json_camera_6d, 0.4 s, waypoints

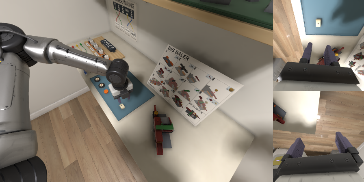R 351 263 161, 0 59 81, 83 45 -32, 94. L -68 32 518, 1 60 80, 88 -38 28, 37. Base. Head 34 54. Camera 603, 0 -59 -81
{"right": {"position": [0.351, 0.263, 0.161], "rotation": [0.554, -0.673, 0.490, 0.833, 0.449, -0.325], "gripper": 0.094}, "left": {"position": [-0.068, 0.032, 0.518], "rotation": [-0.475, -0.705, 0.527, 0.880, -0.384, 0.279], "gripper": 0.037}, "base": [0.000, 0.000, 0.000], "head": [0.587, 0.941]}

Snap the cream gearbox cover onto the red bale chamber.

{"right": {"position": [0.351, 0.263, 0.160], "rotation": [0.554, -0.673, 0.490, 0.833, 0.448, -0.326], "gripper": 0.094}, "left": {"position": [-0.098, 0.058, 0.605], "rotation": [-0.598, -0.648, 0.472, 0.801, -0.482, 0.354], "gripper": 0.037}, "base": [0.000, 0.000, 0.000], "head": [0.580, 0.941]}
